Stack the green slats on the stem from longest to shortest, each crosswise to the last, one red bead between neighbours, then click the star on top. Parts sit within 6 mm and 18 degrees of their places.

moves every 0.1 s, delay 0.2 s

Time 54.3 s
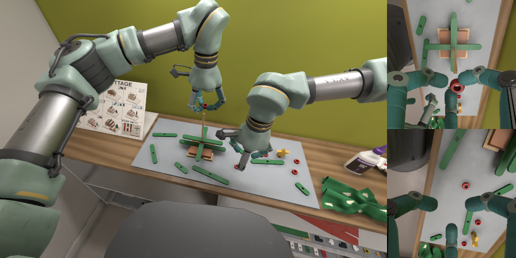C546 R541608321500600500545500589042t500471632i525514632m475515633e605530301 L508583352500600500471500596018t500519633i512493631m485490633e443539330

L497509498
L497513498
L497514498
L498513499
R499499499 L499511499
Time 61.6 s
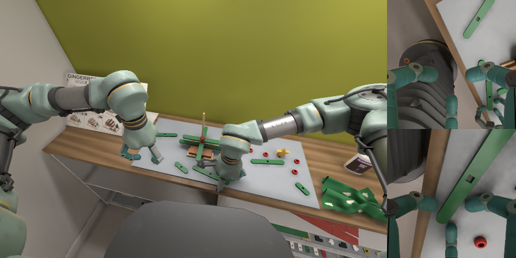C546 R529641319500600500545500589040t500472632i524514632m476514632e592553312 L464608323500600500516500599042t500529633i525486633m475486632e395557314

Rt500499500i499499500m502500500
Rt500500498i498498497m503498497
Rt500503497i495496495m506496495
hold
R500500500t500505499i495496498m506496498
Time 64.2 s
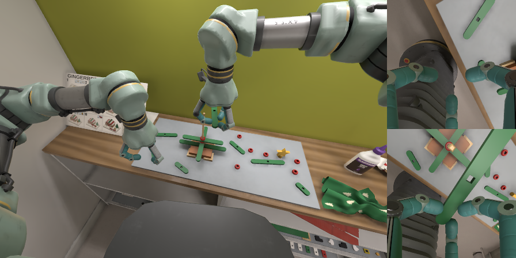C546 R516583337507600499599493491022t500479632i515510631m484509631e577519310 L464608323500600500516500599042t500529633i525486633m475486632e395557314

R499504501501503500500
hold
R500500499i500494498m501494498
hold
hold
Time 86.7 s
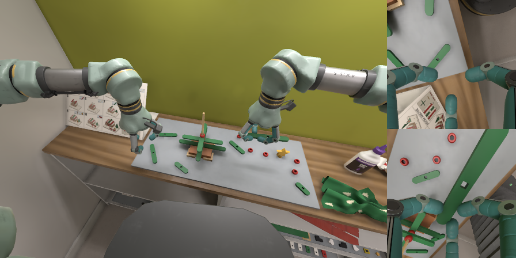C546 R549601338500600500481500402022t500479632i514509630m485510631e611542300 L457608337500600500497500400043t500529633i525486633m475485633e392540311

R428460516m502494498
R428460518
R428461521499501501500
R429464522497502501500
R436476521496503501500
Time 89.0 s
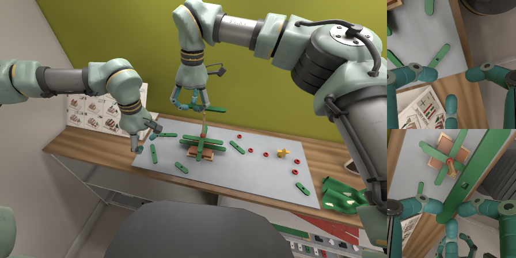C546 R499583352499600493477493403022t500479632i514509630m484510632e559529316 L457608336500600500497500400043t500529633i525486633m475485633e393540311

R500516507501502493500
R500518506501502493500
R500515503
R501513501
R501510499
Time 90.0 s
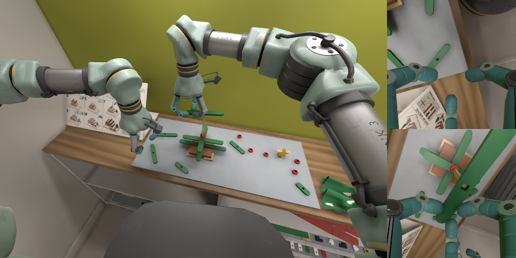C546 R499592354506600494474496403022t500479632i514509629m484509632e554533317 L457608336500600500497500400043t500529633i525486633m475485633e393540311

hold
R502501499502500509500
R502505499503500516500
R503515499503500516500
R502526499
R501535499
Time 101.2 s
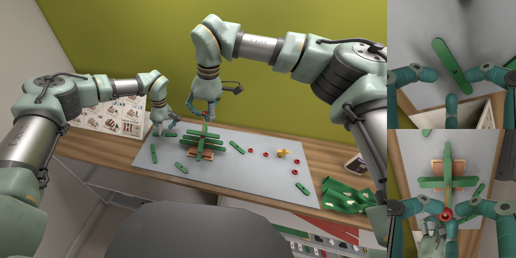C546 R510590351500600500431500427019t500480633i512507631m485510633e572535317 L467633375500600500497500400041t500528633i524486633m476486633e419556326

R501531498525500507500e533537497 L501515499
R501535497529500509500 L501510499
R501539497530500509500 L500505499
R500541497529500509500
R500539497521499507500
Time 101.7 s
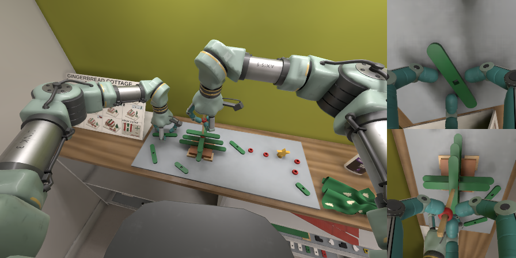C546 R510600352495598522431512429018t500481633i512507631m485510632e580545316 L467640375500600500497500400041t500528633i524486633m476486633e420560326

R499533498
R499521498
R500511499
hold
Rm501496499 Lt500499500m500499500
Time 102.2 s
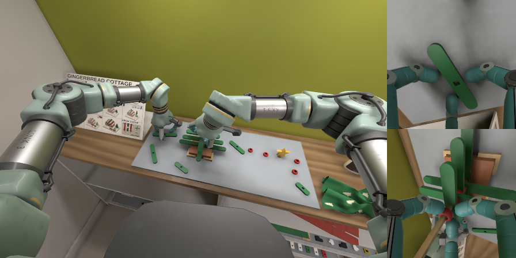C546 R510614352486588546430524433019t500480633i512507631m485510632e587559314 L467641375500600500497500400040t500528632i524486632m476486632e420560327

Lm500499501
hold
R500499499
hold
R500499499t500501499m501498499 Lt500492500i493504500m507503500
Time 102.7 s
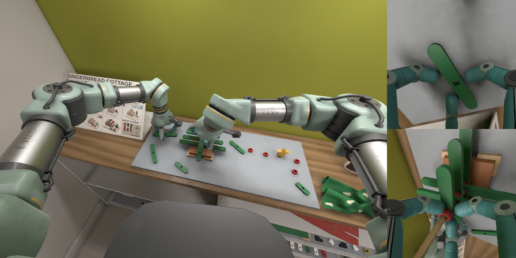C546 R510615352486588546430524433019t500480633i512507631m484509633e587560314 L467641375500600500497500400040t500528632i524486632m476486632e420560327

R500500499t500500499m501500500 L499501498t500488500i490506500m510505500
Rt500498500i501501500m499501500 L498501498t500495500i495503500m505503500
Rt500497500i503502500m497502500 Lt500500499i498501499m502501499
R501497497t500496500i504502500m496502500 Lt500499498i496502497m503503497
R502492493t500493500i509505501m493504500 Lt500497497i495503496m505503496
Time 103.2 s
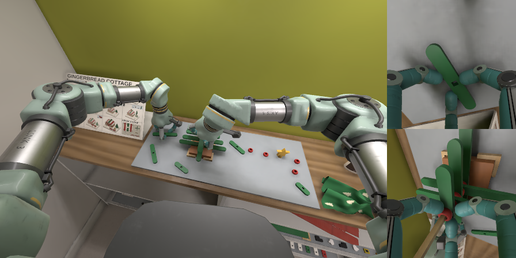C546 R510615352486588546430524433021t500479632i513507631m483510633e587560314 L467640375500600500497500400027t500521633i519489633m481489633e420560326

R506484486t500495500m495503500 Lm504503497
R511475477t500498500i506504501 Lt500496499i496503498m505504498
R524478475 L500497498
R543489479i502501500 L501493498t500496499
R559504487499500500500 L502485498t500495499i496504499
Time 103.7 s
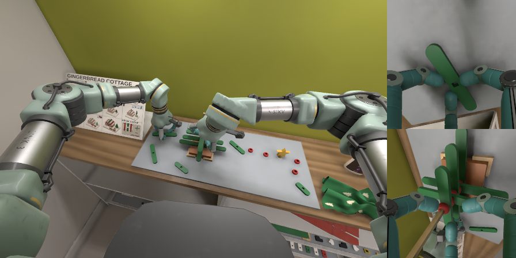C546 R512611348486588546430524433037t500473632i522513632m477513633e589558313 L467641375500600500497500400024t500521631i517490630m484490631e420561326

R569514493498499500500 L502473499
R572519496494496498500 L502458499500498500500
R573521498488492496500e552503460 L501444499501496500500
R573521500482487492500 L503433496501489500500t500495497i497505497m503505497
R572521501476483490500 L507425492501478500500
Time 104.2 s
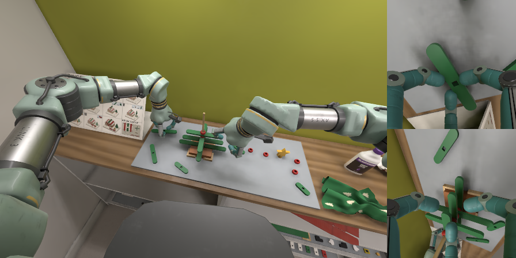C546 R534614344486589543431523431038t500473632i523513632m477513633e608558303 L467633375500600500498500400023t500520632i516490632m484490631e419557326

R571521501474481488500 L517424483501468500500e500462496
R570521502474481487500 L529429472502460500500
R567522501478484488500 L540437464502455501500
R561523500485488491500 L549442460502453501500
R548523499491493495500 L556446462502452501500
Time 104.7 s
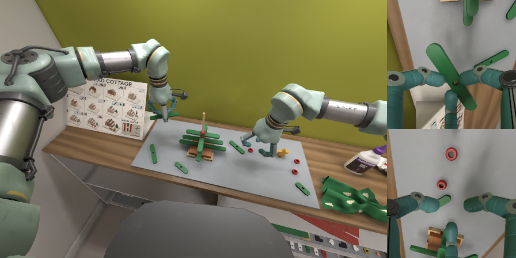C546 R563623344494599511451507413038t500473632i523513632m477513633e620555293 L473606370500600502532502405023t500520632i515490632m484490631e417542325

R531521499496496497500 L561447466502451502500
R515516499 L562452471501451502500i498506497m502505498
L560459477501453502500
R501504499 L548473482501458501500
L531491488501467501500
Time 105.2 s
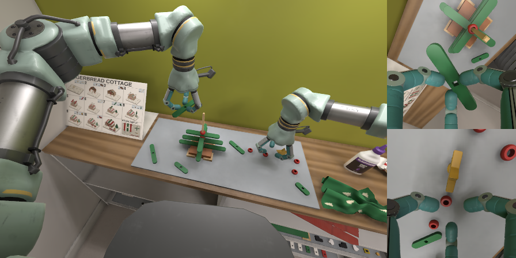C546 R578631344499600500459500409038t500473632i523513632m477513633e622556291 L494586357495600503582506443023t500521632i516490631m484490631e430530326

L515502493500478501500
L505505497500488500500
hold
hold
Li499506498m501506499
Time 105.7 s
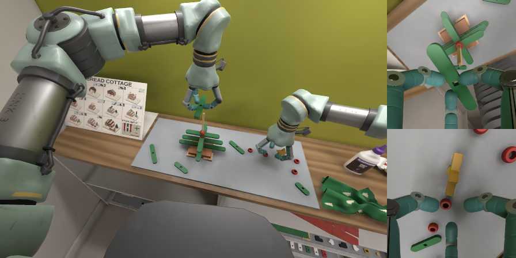C546 R578632344500600500459500409038t500473632i523513632m477513633e622556291 L505583354493600501597507476023t500521632i516491631m484490631e443527327

hold
hold
hold
L498499499
R498498499 L497500499
hold
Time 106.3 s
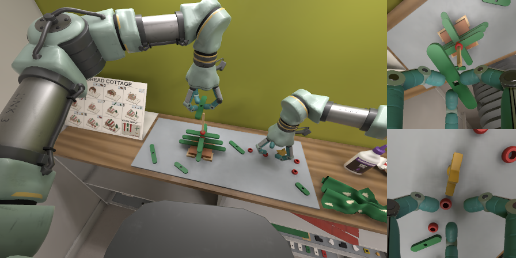C546 R578632344500600500459500409038t500473632i523513632m477513633e622556291 L505583354493600502597507477023t500521632i516491632m483491632e443528327

hold
R498498500
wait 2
Li499505498m502505497
L499499499
L503503499
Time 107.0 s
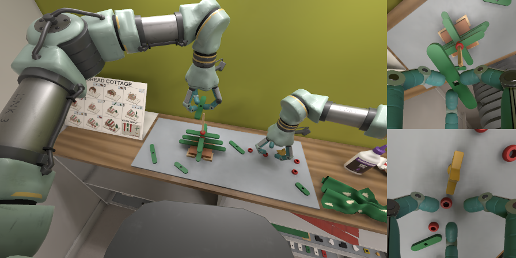C546 R577632344500600500459500409038t500473632i523513632m477513633e622556291 L505583354493600502597507477023t500521632i516491632m483491632e443528327

L506509500500499500500
L508513500
L507515500
L504513500
L501511500
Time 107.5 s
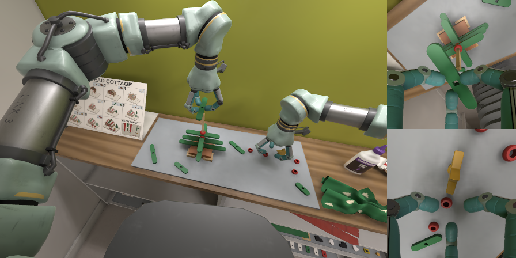C546 R577632344500600500459500409038t500473632i523513632m477513633e622556291 L506585354493600501597507477023t500521632i516491632m484491632e444529327

L499508499
L499507499
hold
hold
hold
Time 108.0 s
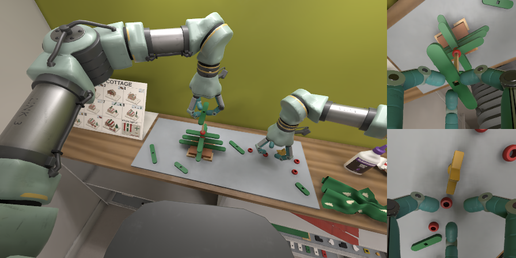C546 R577632344500600500459500409038t500473632i523513632m477513633e622556291 L507590354493600501597507478023t500521632i516491632m484491632e445532328

hold
R499506499 L499503499
R499513499 L499509499e501513503
R499518499 L499521499
R499518499 L499532499
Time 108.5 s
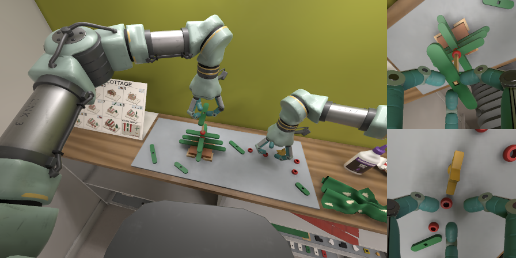C546 R577633344500600500459500409038t500473632i523513632m477513633e622556291 L507591354493600501597507478023t500521632i516491632m484491632e445533328

R499514498 L498540499
R499509499 L498543499
R499505499 L498536498
L499526498
L499514499
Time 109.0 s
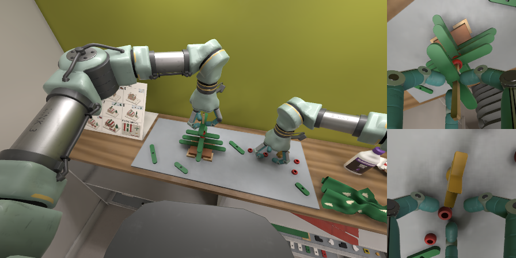C546 R577640344500600500459500409038t500473632i523513632m477513633e621560292 L507605354493600501597507478023t500521632i516491632m484491632e445542330

L499506499
hold
hold
hold
R499499499t500505500i497498500m504498499 L499500499t500495498i499504499m502504498
R499500499t500512500i490494500m510494499 Lt500498499i500501499m501501499
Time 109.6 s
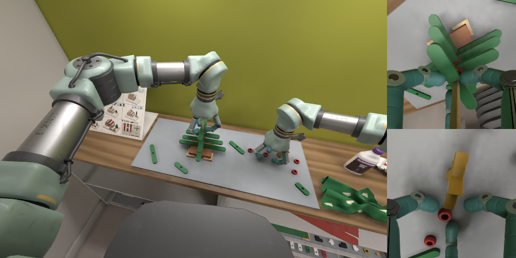C546 R577640344500600500459500409038t500473632i523513632m477513633e621561292 L507610354493600501597507478023t500521632i516491632m484491632e445547331

Rt500501500i499499500m502499499 Lt500501500i501500500m499500500
Rt500500499i498499499m503498499 L499498499t500502500i502499500m498499500
Rt500497500i496498500m500500501 L499492499t500504500i503498500m497498500
Rt500498500i496498500m499500500 L497485498t500504500i504498500m496498500
Ri496498501 L490478491t500505500i506496500m494497500
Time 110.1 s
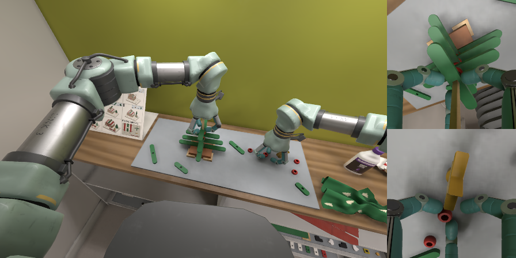C546 R577641344500600500459500409027t500478632i519511632m482511632e621561292 L507610354493600501597507478026t500523632i517490632m483490632e445547331

Rt500502499i499500499m502499499 L479477483t500503500i505497501
Rt500504499i499499499m504498499 L463486470500499500500m496498501
R499497499t500506500i498499500m504498500 L449498460500498499500
R499493499m503498501 L438510454499493499500
R499487499t500499500i499500500m500499500 L432518454499489498500e427523484
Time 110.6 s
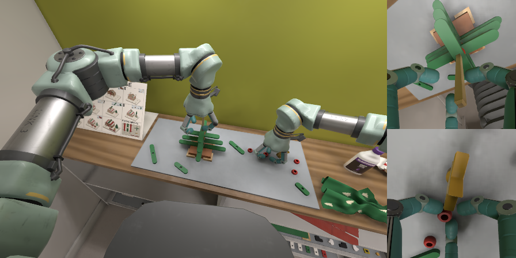C546 R577641344500600500459500409021t500479632i514508632m484510632e621561292 L501604349493600502597507478039t500528632i523486632m476487632e439542330

R499477499500498500500t500500499i499499499m502498498 L429525464499483498500e427529479
R498467499500496500500t500502498i497498498m504497497 L428532478499479498500
R488456501500493500500m503498499 L431538499499476498500
R476449502500492500500t500503499 L437544516500475497500
R460446505500491500500m501497499 L447547525500475497500
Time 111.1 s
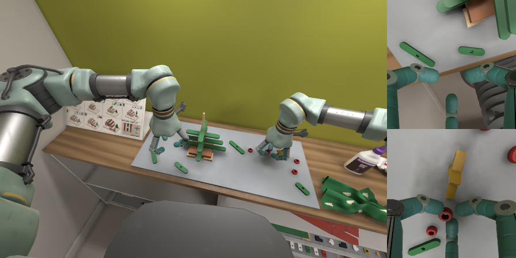C546 R577633344500600500461500408018t500480632i512507631m485510632e622558291 L475612335496600500600504496040t500529632i524486632m476486633e411550323

R447447506500491500500 L458547525501476498500
R438448507500491500500 L473540517501481498500
R434449507500492500500 L486531509501486499500
R432449507499494500500 L495518503
R432450507500496500500
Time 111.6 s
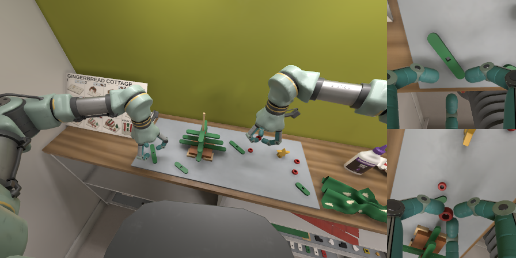C546 R561614346500600500472500404017t500480632i510506631m485510633e615547298 L458630343500600499596501527040t500529632i524486633m476486633e395562314

R431450507 L500502499
R431450507500499500500
R431450507
R432452507
R435457507
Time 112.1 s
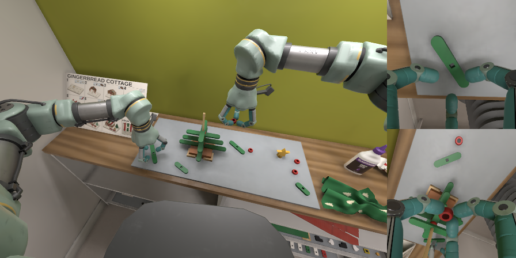C546 R534595349500600500476500403017t500480632i510506631m485510633e595535309 L457633344500600500595500532040t500529632i524486633m476486633e394565313

R442464506
R459481503
R476496501
R491505500
hold
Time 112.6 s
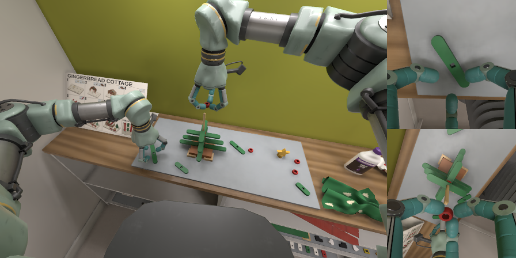C546 R512581352501600500476500403017t500480632i510506631m485510633e572525314 L457633344500600500595500531040t500529632i524486633m476486633e395565313

hold
hold
hold
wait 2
R502499498
R503499498 L502498499
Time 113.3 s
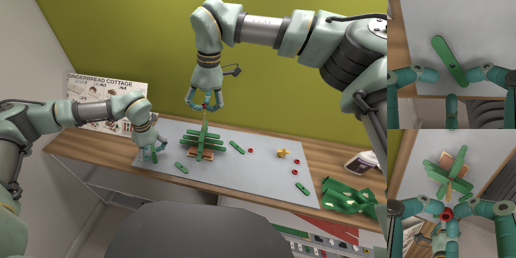C546 R510583352500600500476500403017t500480632i510506631m485510633e570526315 L457633344500600500595500531040t500529632i524486633m476486633e395565313

R503499498
hold
hold
hold
R502504498 L501499499
R503508498
